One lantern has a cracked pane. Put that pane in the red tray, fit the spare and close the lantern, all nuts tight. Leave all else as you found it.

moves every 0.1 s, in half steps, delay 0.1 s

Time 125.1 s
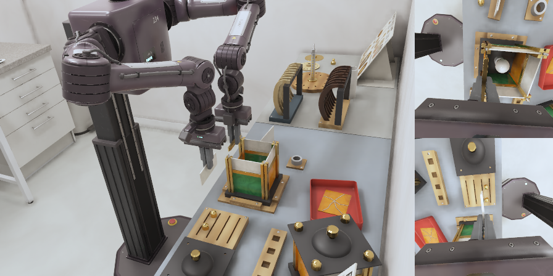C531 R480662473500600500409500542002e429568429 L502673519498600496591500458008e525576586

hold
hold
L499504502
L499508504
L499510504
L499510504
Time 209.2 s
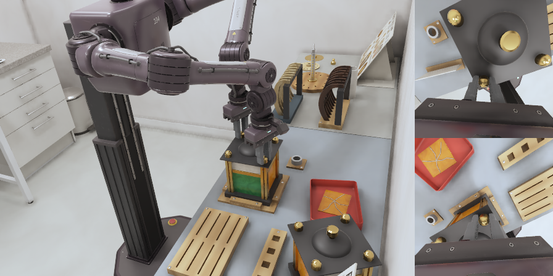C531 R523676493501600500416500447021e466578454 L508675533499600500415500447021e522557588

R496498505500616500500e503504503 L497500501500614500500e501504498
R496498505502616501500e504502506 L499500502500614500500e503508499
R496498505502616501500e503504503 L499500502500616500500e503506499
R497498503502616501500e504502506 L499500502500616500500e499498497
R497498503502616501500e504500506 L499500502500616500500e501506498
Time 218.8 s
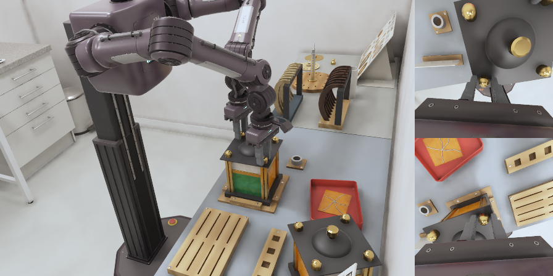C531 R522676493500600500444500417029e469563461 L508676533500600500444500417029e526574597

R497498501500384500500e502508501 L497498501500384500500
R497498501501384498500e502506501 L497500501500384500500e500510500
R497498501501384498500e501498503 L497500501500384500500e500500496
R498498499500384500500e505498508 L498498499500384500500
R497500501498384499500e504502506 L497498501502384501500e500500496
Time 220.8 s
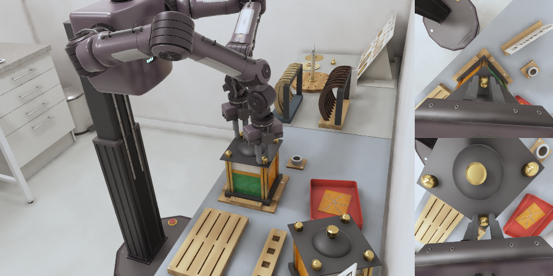C531 R522676493500600500598500521021e469562462 L508676534500600500598500522021e526576597

R496498500500616500500 L496498499500616500500
R496498500500616500500 L496498499500616500500
R496498500500616500500 L496498499500616500500e495470485
R496498500501616498500 L496498500500616500500
R496498500501616498500 L496498500500616500500
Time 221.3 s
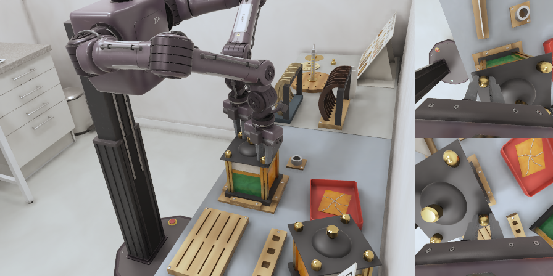C531 R523676493499600500570500429021e468571457 L508676534500600500571500430021e525568594

R493498502500614500500 L496498500500616500500e492470482
R493498502502614501500 L496498500500616500500
R495498502502616501500e500518500 L496498500500616500500
R495498502502616501500e503506503 L496498500500616500500
R494498504500614500500e506498507 L496498500500616500500e491482484
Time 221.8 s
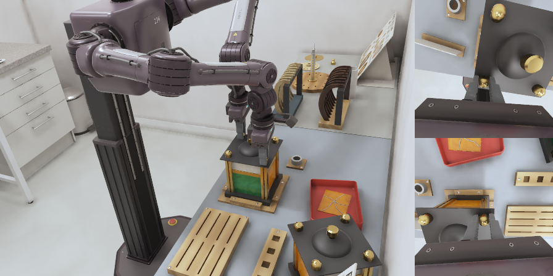C531 R523676493500600500467500406021e466579454 L508676533500600500467500406021e523560590

R494498504502614501500e504502506 L496498500500616500500e495490492
R494498504502614501500e504500506 L496498500500614500500e501502498
R496498505502616501500e507500505 L496498500500614500500
R496498505500616500500e504504506 L497498501500616500500e501502498
R496498505500614500500e506502507 L497498501500616500500e504510506
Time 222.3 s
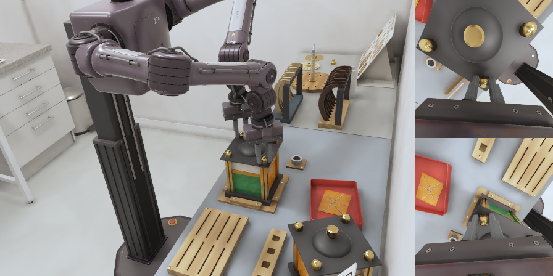C531 R522676493500600500400500500021e466579454 L508676533500600500400500499021e521556587

R496498505502616501500e504502506 L497498501500616500500e501506498
R498498506502616501500e504500506 L497498501500616500500e501504498
R499498504502614501500e507502505 L497498501500616500500
R499498504500616500500e504506506 L497498501500616500500
R499498504501608498510e501510503 L497498501500608500510e487478482
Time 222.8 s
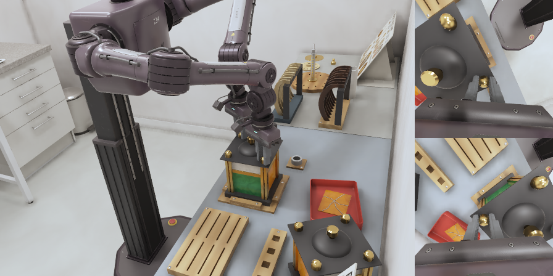C531 R522676493500600500456500590021e466579454 L508676533500600500456500590021e521556587

R499498502501566498508 L497498501500566500508
R499498502500522500500 L497498501500522500500
hold
hold
hold
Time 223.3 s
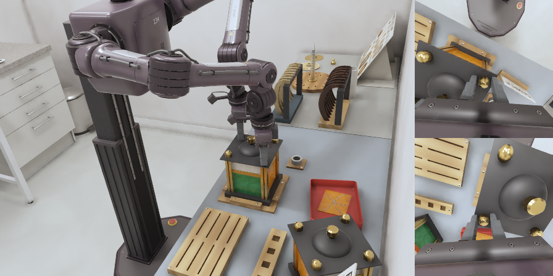C531 R522676493500600499507501600029e466580454 L508676533500600500507500600029e519552584

hold
hold
R497500501500450500500 L497500501500450500500
R497500501500400500500 L497500501500400500500
R497498501500386500500e507470509 L500498500500386500500
R497498501500386500500 L499498502500384500500
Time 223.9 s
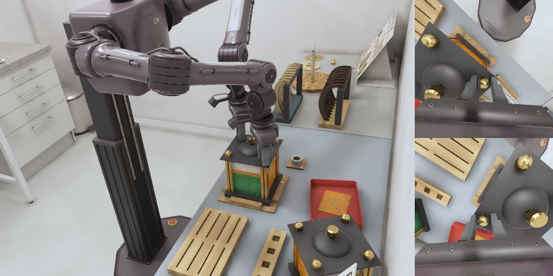C531 R522676493500600500469500595029e467578454 L508676533500600500469500595029e521556587

R497498501500384500500 L497500501500384500500
R497498501500384500500e509470516 L497500501500384500500
R497498501500384500500 L497498501500384500500
R497498501500384500500 L499498502501384498500
R497498501501384498500e509468521 L497500501500384500500e504526512
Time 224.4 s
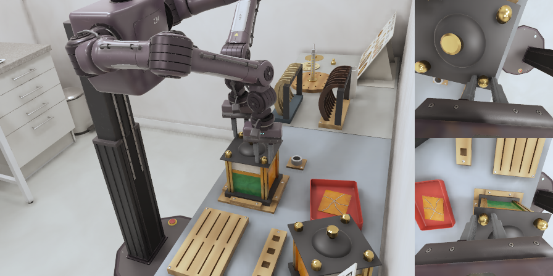C531 R522676493500600500401500514029e468569458 L508676533499600500401499514029e525565593

R498498499501386498500 L498500499500386500500
R497498501498386499500e507486515 L498498499500386500500
R497498501498384499500e503502503 L497498501500384500500
R497498501500384500500e503504503 L497498501501384498500
R498498499500384500500e503506503 L498500499501384498500
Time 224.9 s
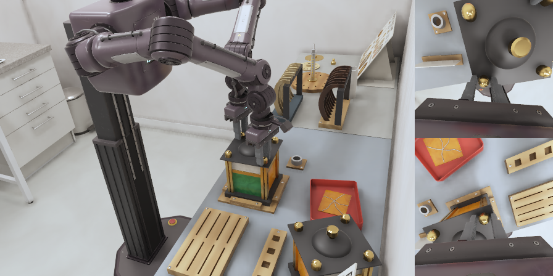C531 R522676493500600500435500424029e469563461 L508676533499600500435499424029e526573596

R498498499500384500500e502506501 L498500499500384500500
R497500501500384500500e502506501 L497498501500384500500
R497498501500384500500e503504503 L497498501500384500500e501514503
R497498501500384500500e502498505 L497500501500386500500e501502498
R497498501500386500500e502498505 L498498499500386500500e501502498
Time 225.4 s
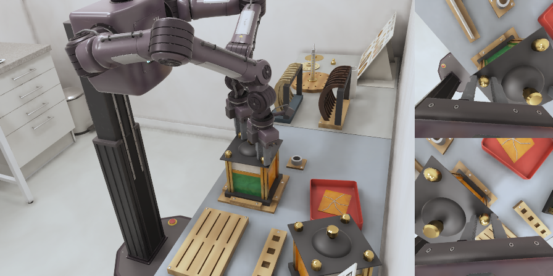C531 R522676493500600500551500414029e469564461 L508676533500600500551500414029e526579599

R497500501500384500500e503504503 L498498499500384500500e500496496
R498500499500384500500e503512499 L497498501500384500500
R498498499500386500500 L497498501500384500500e501502498
R497498501500384500500 L497500501500384500500e501500496
R497498501500392500471 L497498501500392500471
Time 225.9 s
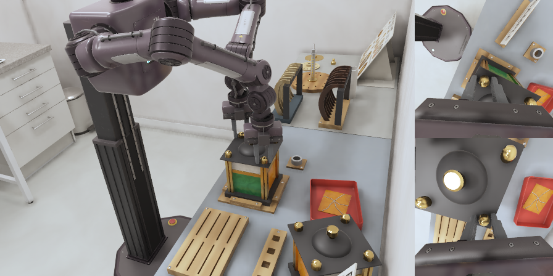C531 R522676493500600500600500507029e469563462 L508676533500600500600500508029e526579599

R496498499500434500500 L497498501500434500500
L499500502500478500500
R497500501500498500500
hold
R497498501 L498498499
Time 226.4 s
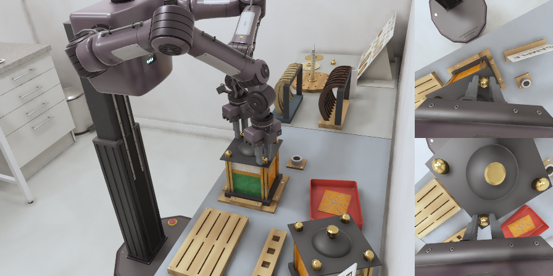C531 R522676493500600500583500556021e470559465 L508676534500600500582500557021e527581599

R497498501500508500500 L498498499500508500500
R497498501500550500500 L498498499500550500500e499486491
R497498501500594500500e497542473 L498498499500594500500
R497498501500612500500 L498498499500612500500
R497498501503616499500 L496498499500616500500e499474491
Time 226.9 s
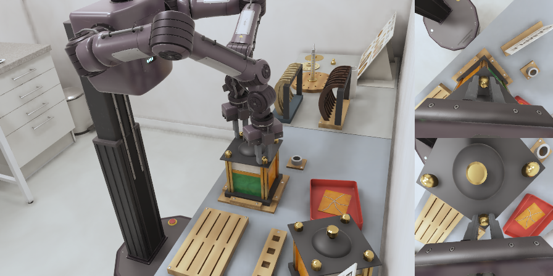C531 R522676493500600499598500522021e469562462 L508676534500600500597500523021e526578598

R496498500501618498500 L496498499498618499500
R496498500500618500500 L496498499498618499500e496472483
R496498500502616501500 L496498499500616500500
R496498500502616501500 L496498499500616500500
R495498502500616500500 L496498499500614500500e494472483
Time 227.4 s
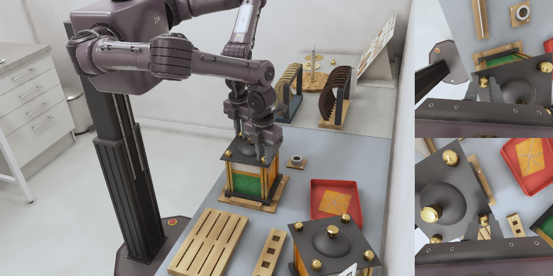C531 R523676493500600500562500421021e468572456 L508676534500600500562500422021e526570595

R495498502500616500500 L494498500500616500500
R495498502502616501500e500526496 L494498500500616500500
R495498502502614501500e500514500 L494498500500616500500e491472479
R495498502500614500500e503502503 L496498500500616500500e494484487
R495498502500616500500e503500503 L495498502500616500500e488466481
